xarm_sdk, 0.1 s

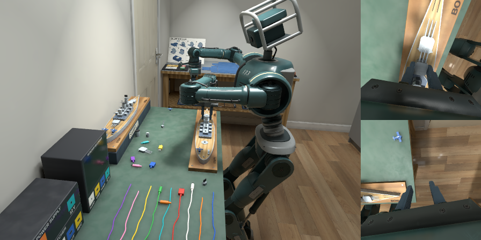R 380 -378 149, -1 0 -100, 17 -99 0, 42. L 282 -77 69, 0 -1 -100, -100 0 0, 31. Base. Camera 298 1252 655, 9 -90 -42, -99 -11 3
right.set_servo_cartesian([379.6, -378.4, 148.7, -180.0, 0.8, 9.9])
right.set_gripper_position(328)
left.set_servo_cartesian([281.8, -76.9, 69.0, 179.9, -0.5, -90.2])
left.set_gripper_position(237)
base.move(0.0, 0.0, 0.0)

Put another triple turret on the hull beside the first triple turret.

right.set_servo_cartesian([379.7, -378.4, 148.7, -180.0, 0.8, 9.9])
left.set_servo_cartesian([281.8, -76.9, 68.1, 179.9, -0.5, -90.2])
left.set_gripper_position(353)
base.move(0.0, 0.2, 0.0)
